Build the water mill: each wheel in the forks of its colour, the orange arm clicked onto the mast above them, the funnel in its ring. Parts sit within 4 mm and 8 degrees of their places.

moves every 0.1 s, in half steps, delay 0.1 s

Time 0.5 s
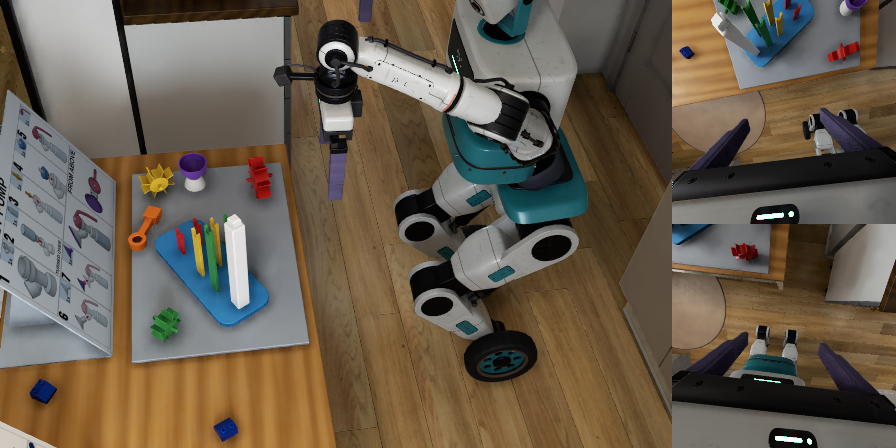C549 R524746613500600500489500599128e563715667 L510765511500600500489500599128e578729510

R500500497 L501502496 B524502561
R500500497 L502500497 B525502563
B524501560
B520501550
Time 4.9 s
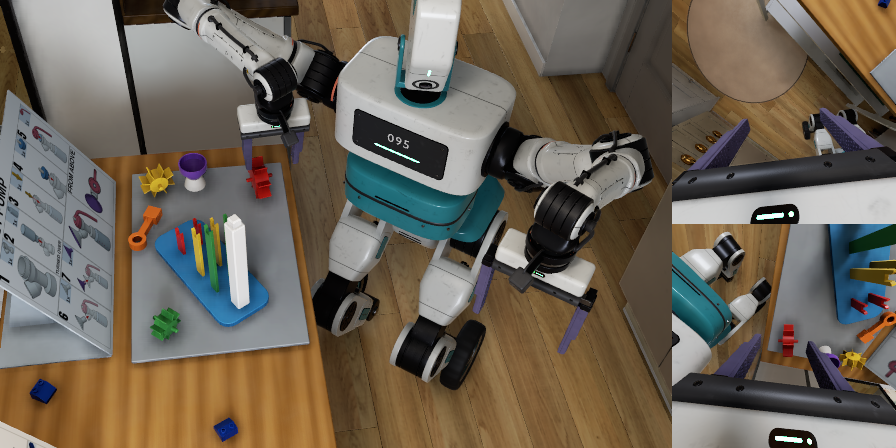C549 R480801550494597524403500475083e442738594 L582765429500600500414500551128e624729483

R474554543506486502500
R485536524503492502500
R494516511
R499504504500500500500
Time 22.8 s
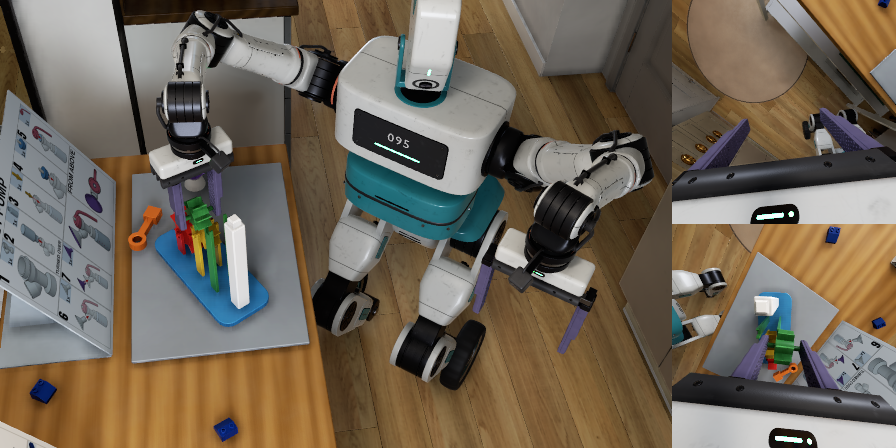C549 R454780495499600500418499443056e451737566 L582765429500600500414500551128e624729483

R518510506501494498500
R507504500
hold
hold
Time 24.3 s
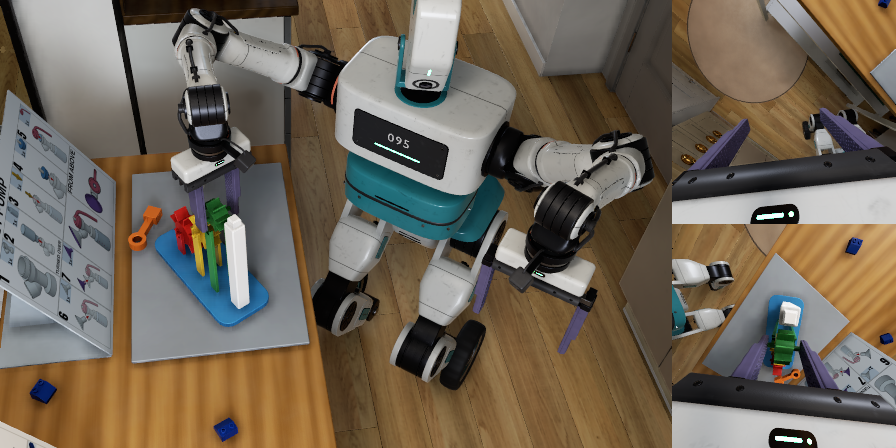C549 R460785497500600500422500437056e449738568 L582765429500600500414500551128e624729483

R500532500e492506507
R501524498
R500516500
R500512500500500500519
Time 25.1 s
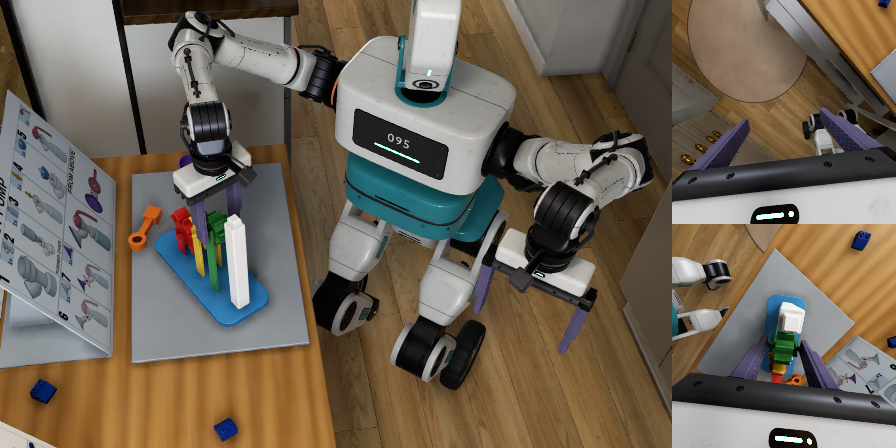C549 R460792497500600500422500437069e446740569 L583765429500600500414500551128e624729483

hold
hold
hold
R499482502
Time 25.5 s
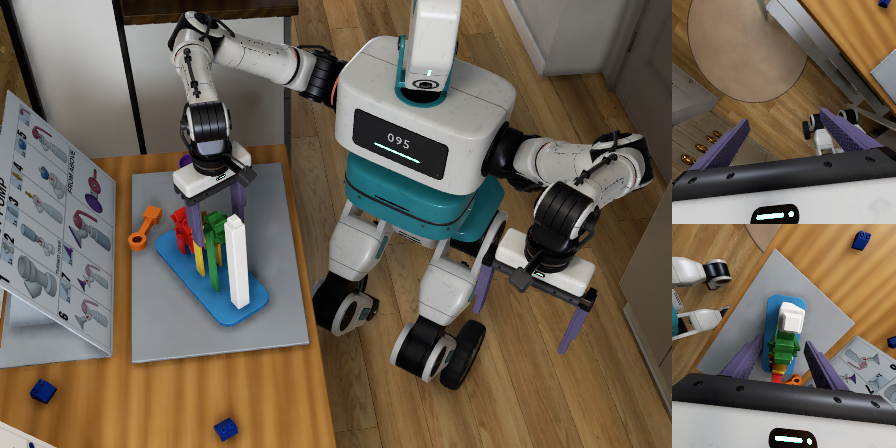C549 R460792497500600500422500437075e446740569 L582765429500600500414500551128e624729483

R494466508500502500480
R472462531500508500500
R444470558500516500500e479496559
R425494579500528500500e466508579
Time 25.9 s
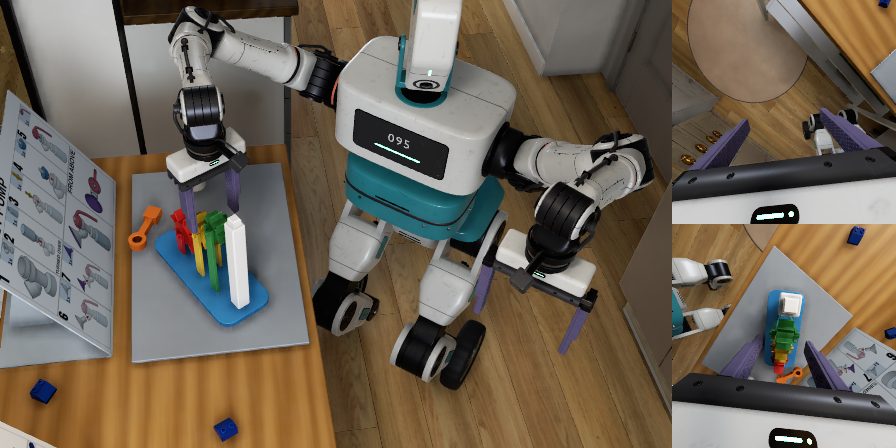C549 R456786501500600500420500440075e446739571 L583765429500600500414500551128e624729483

R420520585500538500500e460522587
R420540585500546500500e461534586
R424548583502550501500e467540582
R429558579503552500500e472544579
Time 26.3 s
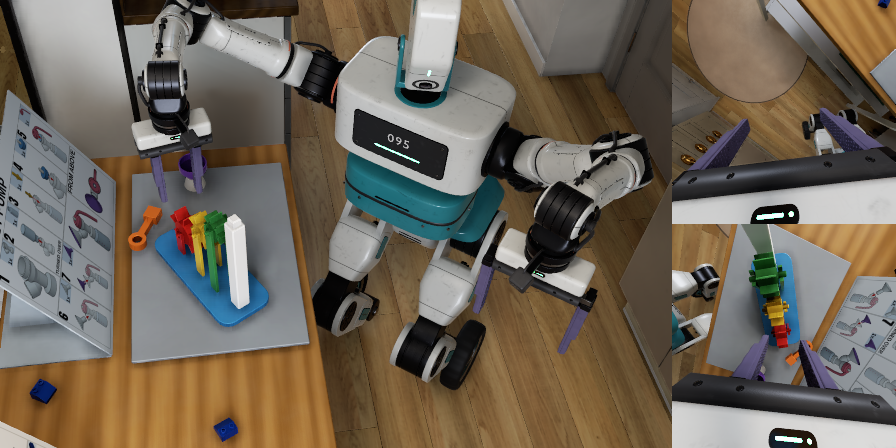C549 R439791519500600499406500467055e438743590 L582765429500600500414500551128e624729483

R432566572501552498500e477548572
R437578565500552500500e480554567
R444590558502548501500e485556561
R460598545502542501500e488554546
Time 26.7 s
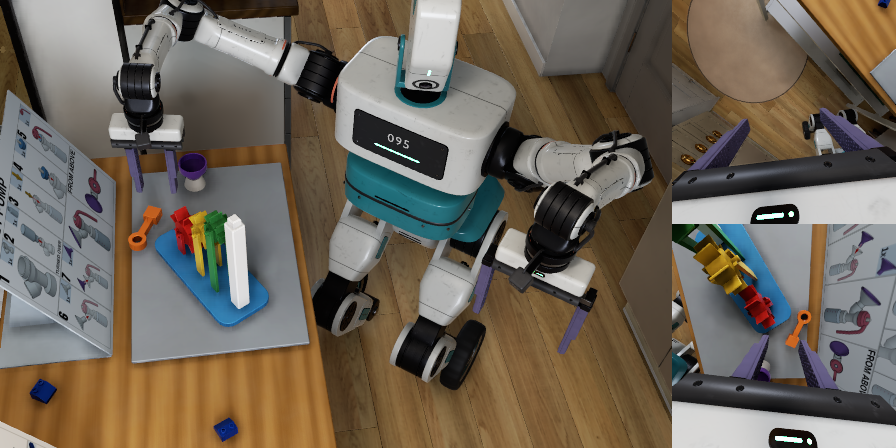C549 R424807535500600499400500506055e433754606 L582765429500600500414500551128e624729483

R472600531502534501500e491548533
R485578517500522500500e493538520
R495550506500512500500e494530508
R499522502
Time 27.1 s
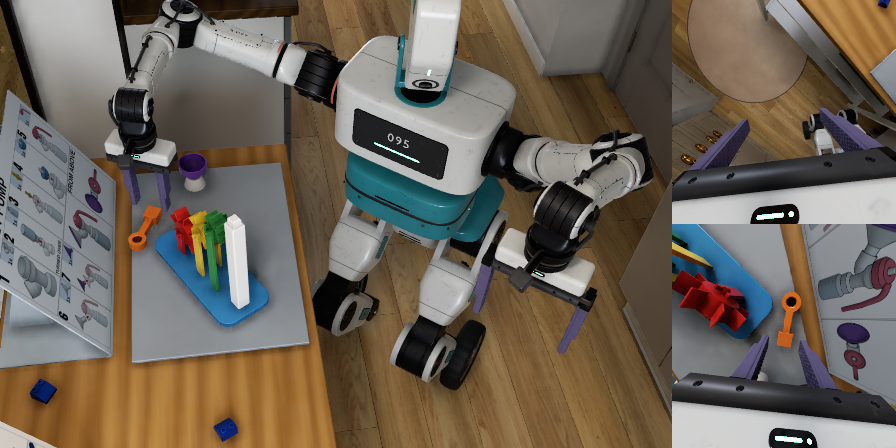C549 R419825541500600500404500527055e431765615 L582765429500600500414500551128e624729483

R500506500
hold
hold
R500512500
R498526499
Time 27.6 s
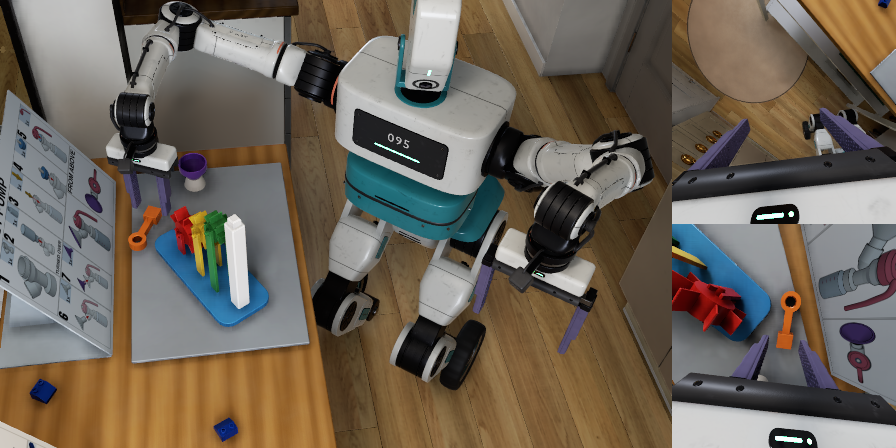C549 R419827541500600500404500528055e430767615 L582765429500600500414500551128e624729483

R498532499
R500530500500500500460
R500520500500500500460
R500510500500500500460
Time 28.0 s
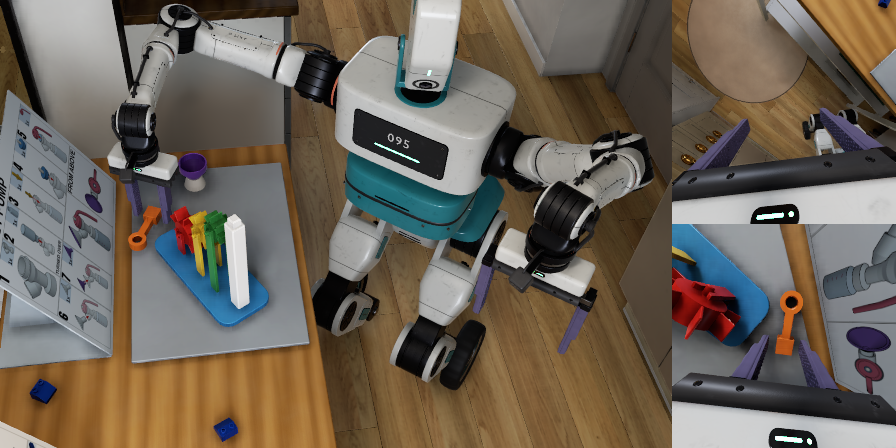C549 R419834541500600500404500528055e430769615 L582765429500600500414500551128e624729483

hold
R500500500500500500462
hold
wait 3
R500484500
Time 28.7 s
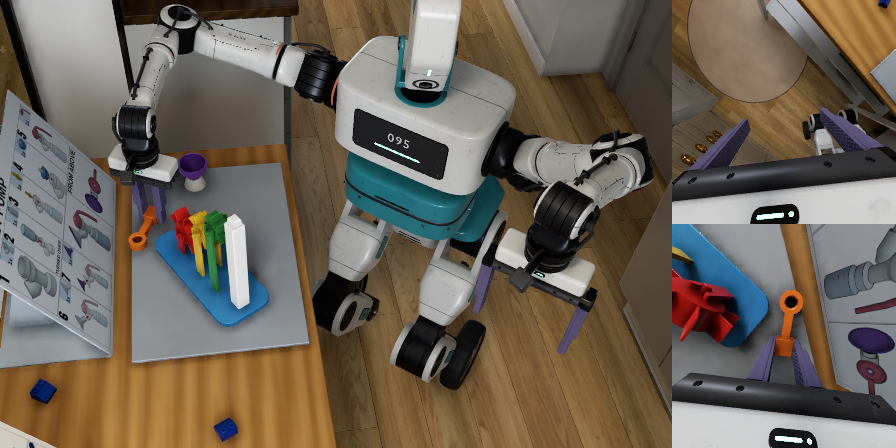C549 R419834541500600500404500528029e430769615 L582765429500600500414500551128e624729483

R501462498500502500500
R509432492500514500500
R516410482500526500500e505460479
R526400472501540498500e508448466
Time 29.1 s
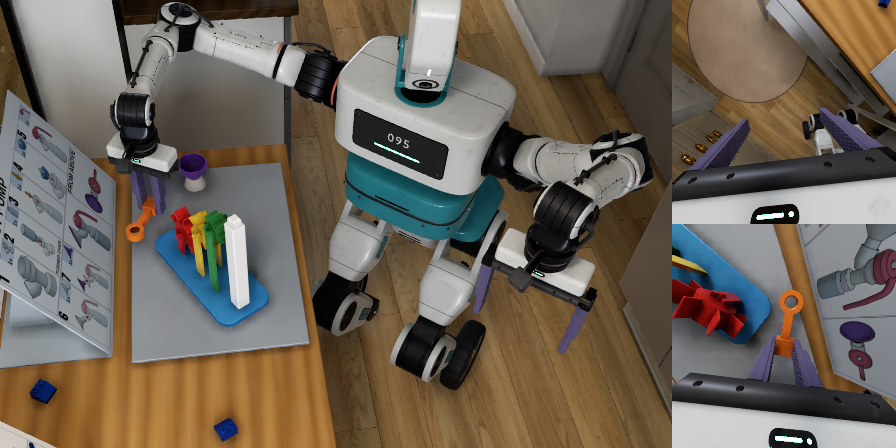C549 R420824539500600500406500535029e430767614 L582765429500600500414500551128e624729483

R535404463501554498500e511444458
R539412457500562500500e514442453
R542418454500566500500e518442451
R546424452500570500500e522444449
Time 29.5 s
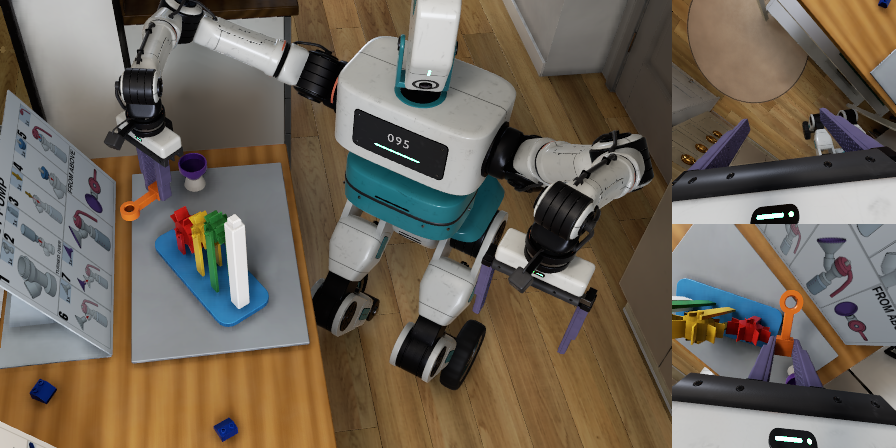C549 R428803531500600500428500570029e432755605 L582765429500600500414500551128e624729483

R547430450500572500500e526446447
R546436447498572499500e531448448
R546438447498574499500e536448447
R549442447500574500500e542450446
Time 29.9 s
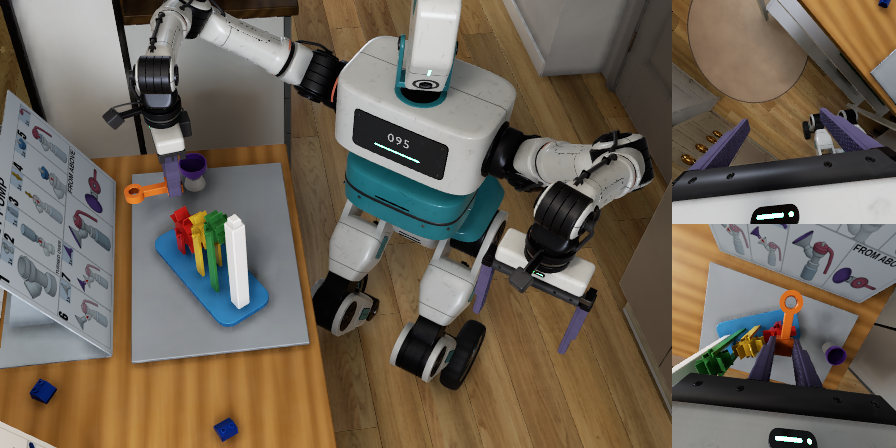C549 R438788520500600500474500597029e438742594 L582765429500600500414500551128e624729483

R550444445500574500500e544454443
R553446442500572500500e551458441
R556448437498572499500e556462437
R560452432499568502500e563468432
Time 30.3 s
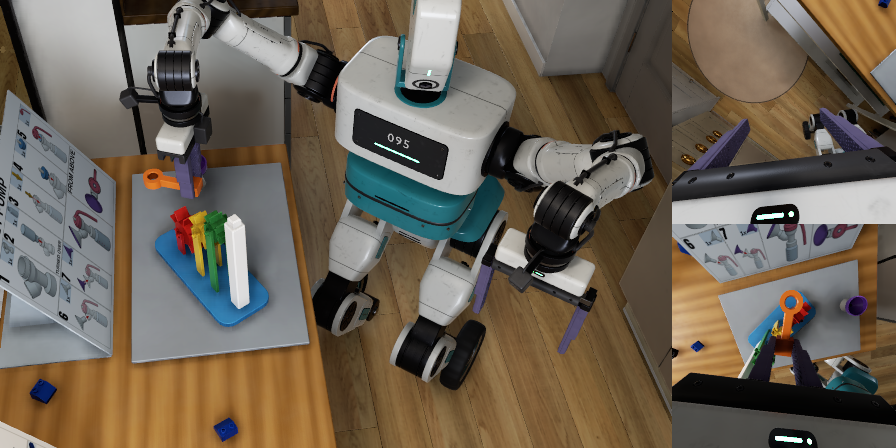C549 R449776507500600501529499596029e448732581 L582765429500600500414500551128e624729483

R561458431499564502500e566476427
R565466429500558500500e569486424
R564474430498550499500e569496424
R550490445498534499500e552502444
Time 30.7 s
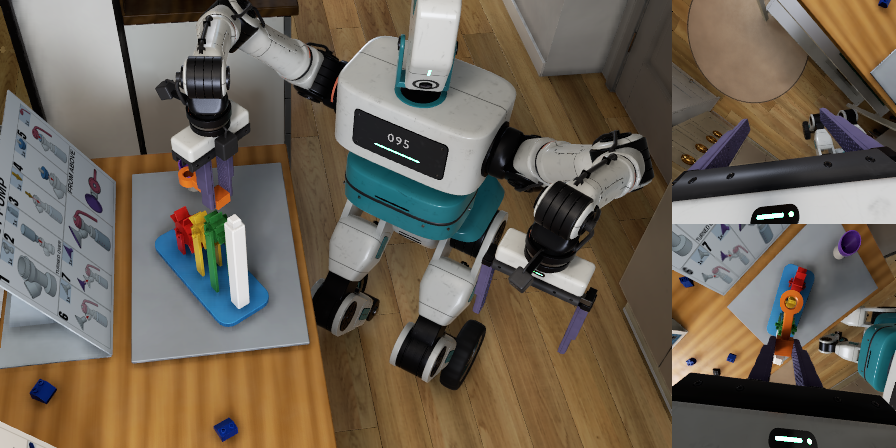C549 R461768494500600501566499576029e463727564 L582765429500600500414500551128e624729483

R531504465499518502500
R512506484
R501502496498502499500
hold
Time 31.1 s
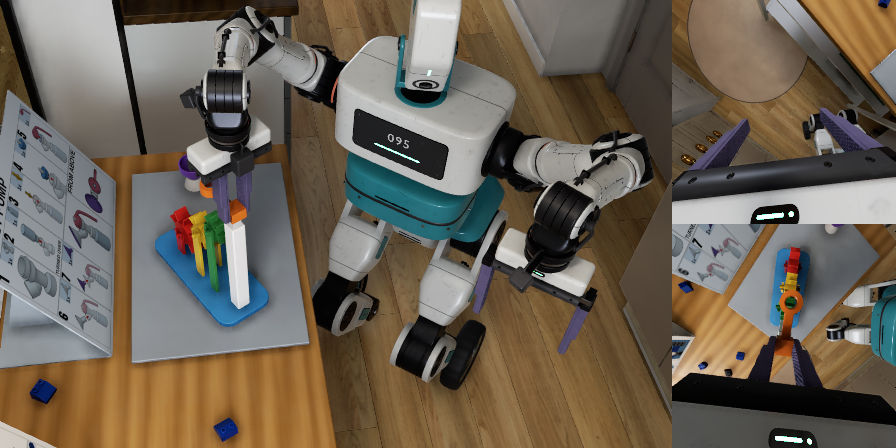C549 R469767486500600500577500563029e471727555 L582765429500600500414500551128e624729483

hold
R500512503502498501500
R499522504
R498524503500498500500
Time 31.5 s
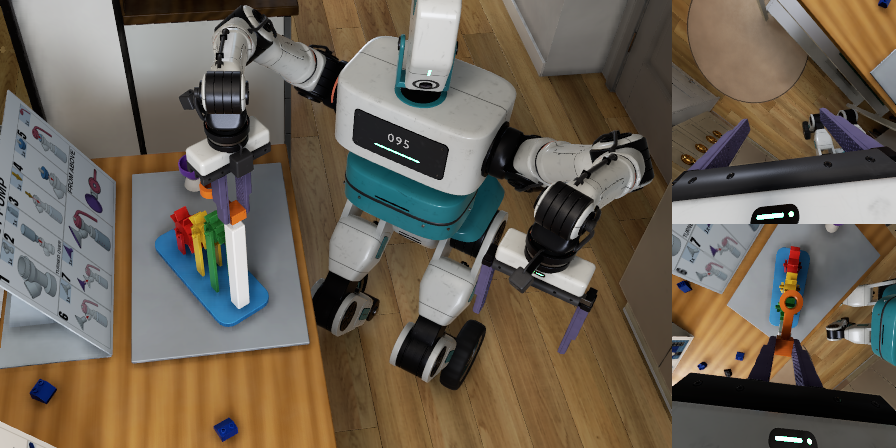C549 R469769486500600500577500564029e470727556 L583765429500600500414500551128e624729483

R499522502
R502524501
R500524500
R500526500
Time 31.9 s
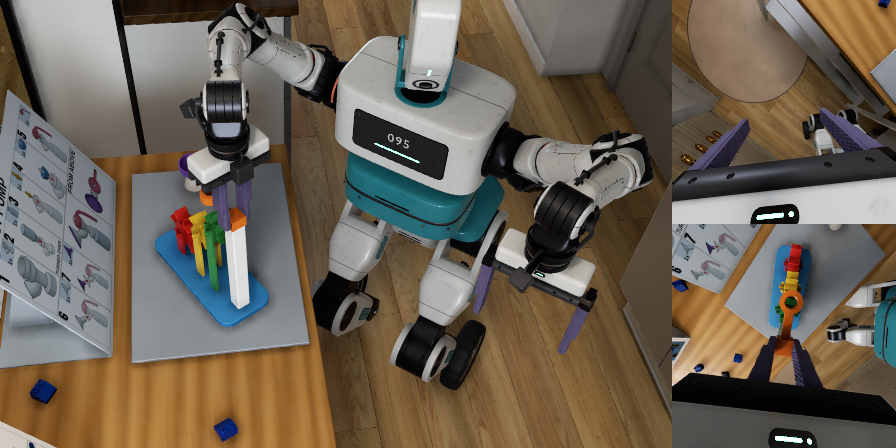C549 R469773486500600500577500564029e467728558 L583765429500600500414500551128e624729483

R500536500
R500540500
R498544499
R498546499
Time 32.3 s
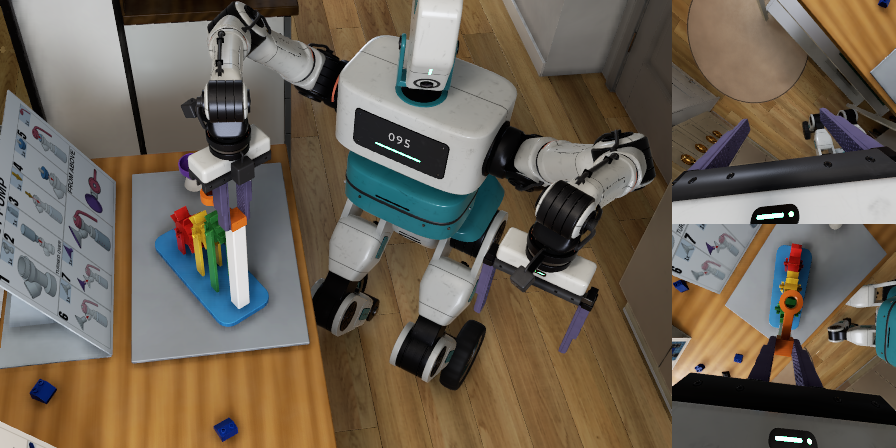C549 R469773486499600499577501564029e466728558 L583765429500600500414500551128e624729483

hold
hold
R498532499
R498518499
R500506500
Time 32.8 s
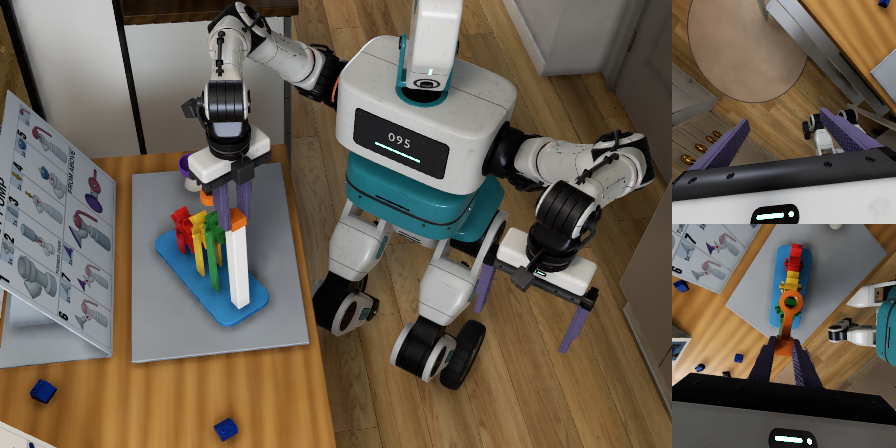C549 R469773486499600499577501564029e466728558 L583765429500600500414500551128e624729483

R500498500e507494500
R500496500e507494500
R502496501
hold
